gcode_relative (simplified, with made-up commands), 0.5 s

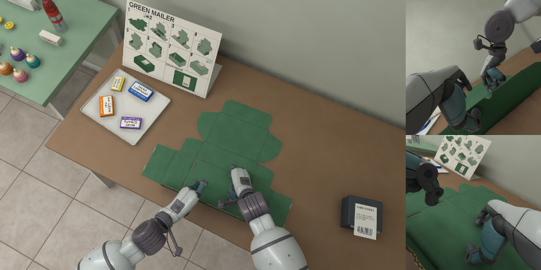R 679 -77 12, -5 21 -98, 97 26 1, 36, tips 24 21 141, 22 99 144, 8 54 93. L 591 19 88, 57 -16 -80, -77 21 -60, 34, tips 23 -21 140, 23 -98 144, 9 -54 93. Base. Camera 340 -92 1260, 37 14 -92, 37 -93 0

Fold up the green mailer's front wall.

T1 G91 G1 X0.0 Y0.0 Z0.0 A0.0 B0.0 C0.0 S36.9
T1 M100 (thumb) -1.0 -0.9 -0.1
T1 M100 (index) 0.1 -1.0 -0.5
T2 G91 G1 X17.4 Y-1.2 Z-7.9 A1.4 B5.1 C0.0 S34.8
T2 M100 (thumb) -0.6 2.4 1.3
